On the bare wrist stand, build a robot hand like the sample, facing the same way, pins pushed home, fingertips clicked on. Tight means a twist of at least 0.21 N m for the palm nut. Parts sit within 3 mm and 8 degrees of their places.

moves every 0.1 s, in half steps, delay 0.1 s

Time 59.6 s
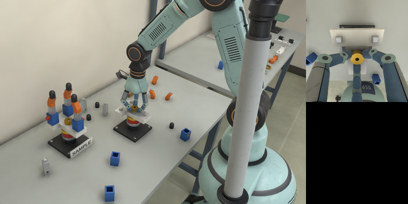C534 R497673488500600500595500532025t500480646i518510645m482510646e550546462

R500500500500566500500
hold
hold
R500500500500500500500
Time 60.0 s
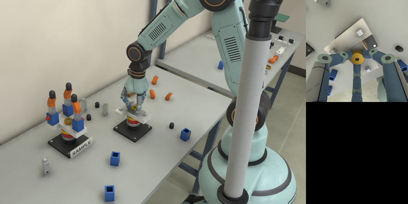C534 R497673488500600500599500483025t500480646i518510645m482510645e550546462

Rt500513494i484491492m517491491
R500498500500498500500t500504499i494497498m506497498
R500498500500494500500t500499500i501500500m499500500
R500500500500488500500t500497500i502501500m497501500
R500500500500476500500t500496500i503502500m497502500
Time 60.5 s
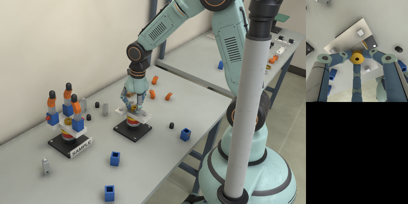C534 R497673488500600500599500485027t500479646i519511646m481511646e550546462

R500500500500440500500
R500500500500406500500t500498500
R500500500500390500500t500498500i502501500m498501500
R500500500500388500500t500498500m498501500
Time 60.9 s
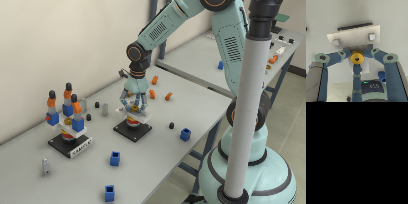C534 R497673488500600500596500528034t500475646i522513646m479512646e550546462

R500500500500386500500t500498500m498501500
R500500500500386500500
R500500500500386500500i501501501
R500500500500386500500
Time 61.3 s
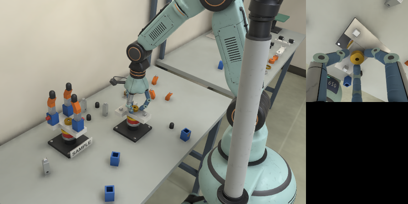C534 R497673488500600500542500591038t500473646i523513646m477513646e550546462

R500500500500384500500
R500500500500386500500t500499500
R500500500500386500500
R500500500500386500500
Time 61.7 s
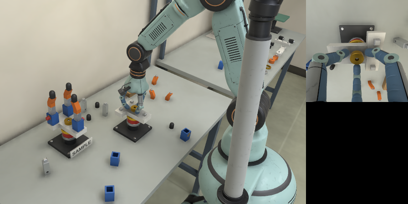C534 R497673488500600500459500591039t500473646i524514647m476513646e550546462

R500500500500386500500
R500500500500384500500
R500500500500386500500
R500500500502386499500
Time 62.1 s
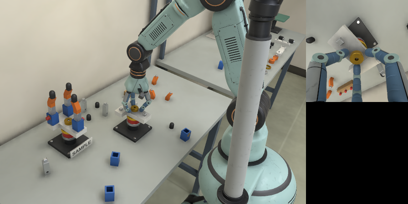C534 R497673488499600500401499517040t500472646i524514647m476513646e551546462

R500500500502386499500
R500500500499386498500
R500500500499386498500
R500500500500386500500
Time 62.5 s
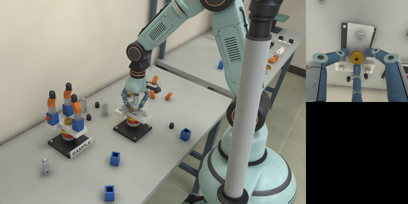C534 R497673488500600499423500437040t500472646i524514647m476513646e550546462

R500500500501386502500
R500500500500386500500
R500500500502386499500
R500500500500386500500
